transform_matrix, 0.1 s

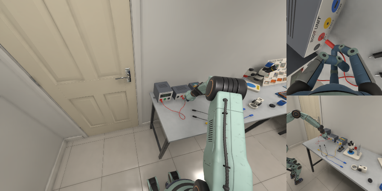R 589 -344 817, 43 0 -90, -90 1 -43, 11, tips 0 27 98, 6 3 146, -6 3 146. Base. Camera 54 192 1498, 70 -16 -70, -22 -98 0
matrix: -0.005 -0.903 0.429 0.589 -1.000 0.006 0.000 -0.344 -0.003 -0.429 -0.903 0.817; gripper: 0.011; thumb: 0.000 0.027 0.098; index: 0.006 0.003 0.146; middle: -0.006 0.003 0.146
base: 0.000 0.000 0.000

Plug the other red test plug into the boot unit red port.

matrix: -0.005 -0.903 0.429 0.589 -1.000 0.006 0.000 -0.345 -0.003 -0.429 -0.903 0.818; gripper: 0.008; index: -0.004 0.002 0.140; middle: 0.003 0.003 0.142
